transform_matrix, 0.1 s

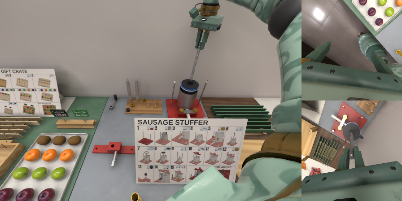R 510 -528 418, -1 0 -100, 96 27 -1, 14. L 301 442 342, 1 0 -100, 0 -100 0, 110. Base. Camera 117 -41 625, 63 -36 -69, -49 -87 0
right matrix: -0.268 0.963 -0.010 0.510 0.963 0.268 -0.003 -0.528 0.000 -0.010 -1.000 0.418; gripper: 0.014
left matrix: 1.000 -0.001 0.005 0.301 -0.001 -1.000 -0.004 0.442 0.005 0.004 -1.000 0.342; gripper: 0.110
base: 0.000 0.000 0.000

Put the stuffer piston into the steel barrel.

right matrix: -0.268 0.963 -0.010 0.510 0.964 0.268 -0.003 -0.527 -0.001 -0.010 -1.000 0.417; gripper: 0.000
left matrix: 1.000 -0.001 0.005 0.301 -0.001 -1.000 -0.004 0.443 0.005 0.004 -1.000 0.342
